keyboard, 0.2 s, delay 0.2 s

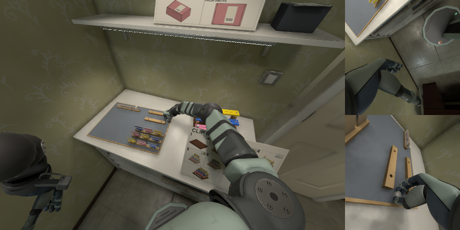R -40 691 589, 0 100 1, -71 -1 71, 12, tips 13 25 104, 20 49 105, 6 51 105, -8 34 51. L -316 379 1, -9 55 -83, 27 -79 -55, 81, tips 13 10 103, 18 -89 104, 3 -90 105, -11 -90 102. Base. Head -26 47. Camera 717, 0 73 68, 100 0 0

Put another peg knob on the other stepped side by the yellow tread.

R> d1 r26 x12 ring 0 0 -1
